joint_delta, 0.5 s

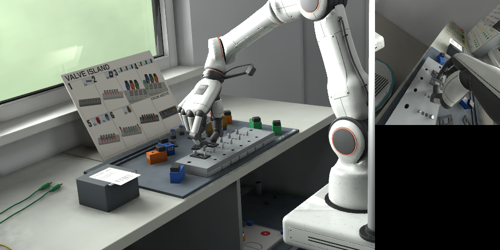R joints 11 11 108 12 89 -140, 505 45 56, -5 1 -100, 2 100 1, 10, tips 24 45 154, 25 88 156, 9 64 89, -14 61 80, -31 60 72. Torso joints 403. Base. Camera -564 1422 656, 61 -74 -29, -78 -62 -8

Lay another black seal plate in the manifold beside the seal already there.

R501511505505490500490t501505498i500494498m500500500r500500500l500500500 B500500500
